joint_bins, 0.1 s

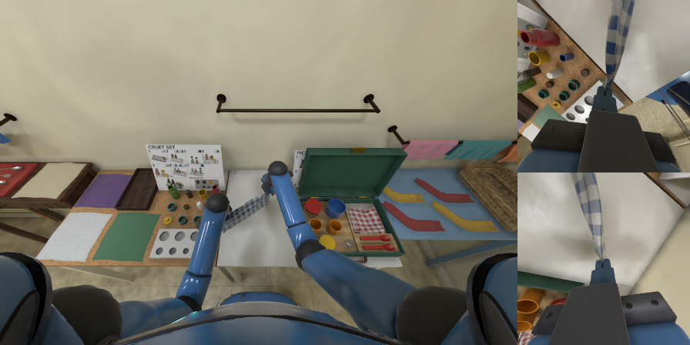R joints -17 23 84 4 -95 -108, 620 -45 188, 18 13 -98, 80 56 22, 2. L joints -13 -1 116 -9 -105 -47, 475 167 186, 17 12 -98, -82 -54 -21, 2. Torso joints 791. Base. Head 0 50. Camera 151 0 932, 62 0 -78, 0 -100 0

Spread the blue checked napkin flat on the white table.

126 135 117 129 132 119 4 128 129 128 126 126 137 0 128 128 128 128 128 128
